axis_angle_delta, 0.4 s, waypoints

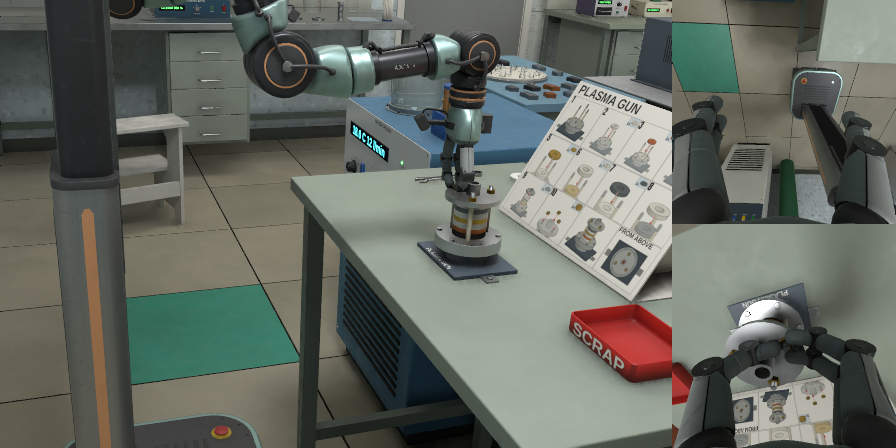R 493 -267 122, 0 0 -100, 21 98 0, 3, tips 0 -12 129, 12 9 131, -12 8 131. L 275 291 224, 0 0 -100, 0 -100 0, 126, tips 0 75 145, 12 -74 147, -12 -74 147. Base. Camera -104 -1403 554, 30 88 -37, 95 -30 4

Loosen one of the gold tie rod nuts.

right position: 0.1 0.0 -0.1; rotation: 0.03 0.15 -0.99 0.2; gripper: 1.6; thumb: 0.0 -0.4 0.0; index: 0.0 0.7 0.0; middle: 0.0 0.8 0.0
left position: 0.1 0.0 0.0; rotation: 0.61 0.79 -0.02 0.1
base: 0.0 0.0 0.0
